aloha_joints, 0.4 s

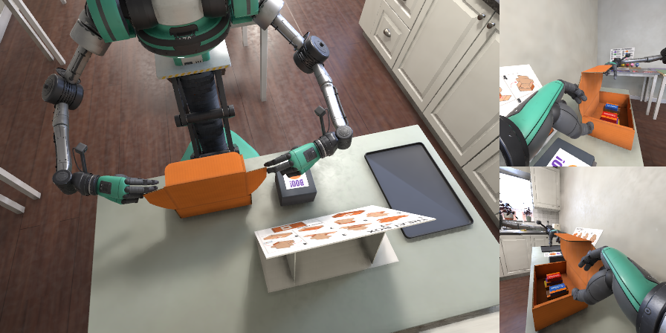R joints 34 49 -33 75 135 -67 -53, 498 -195 172, -18 75 -64, 64 58 50, 47, tips 15 16 124, 24 78 126, 7 78 125, -10 40 66, -21 39 59. L joints 45 43 -40 62 133 -76 -55, 518 193 173, -27 -72 -65, -59 65 -48, 48, tips 15 -16 124, 24 -77 125, 7 -80 126, -10 -40 66, -21 -39 59. Torso joints 318. Base. Camera 961 45 927, -51 8 -86, 21 98 -4
[0.786, 0.754, -0.692, 1.074, 2.322, -1.327, -0.954, 0.50, 0.015, -0.016, 0.124, 0.024, -0.077, 0.125, 0.007, -0.080, 0.126, -0.010, -0.040, 0.066, -0.021, -0.039, 0.059, 0.594, 0.853, -0.579, 1.301, 2.348, -1.171, -0.929, 0.49, 0.015, 0.016, 0.124, 0.024, 0.078, 0.126, 0.007, 0.078, 0.125, -0.010, 0.040, 0.066, -0.021, 0.039, 0.059, 0.318, 0.000, 0.000, 0.000]

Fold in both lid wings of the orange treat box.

[0.796, 0.747, -0.694, 1.052, 2.319, -1.340, -0.960, 0.48, 0.015, -0.016, 0.124, 0.024, -0.077, 0.125, 0.006, -0.077, 0.125, -0.010, -0.040, 0.066, -0.021, -0.040, 0.059, 0.599, 0.855, -0.573, 1.280, 2.351, -1.192, -0.936, 0.48, 0.014, 0.016, 0.124, 0.024, 0.078, 0.126, 0.007, 0.078, 0.125, -0.010, 0.041, 0.065, -0.021, 0.040, 0.059, 0.318, 0.000, 0.000, 0.000]
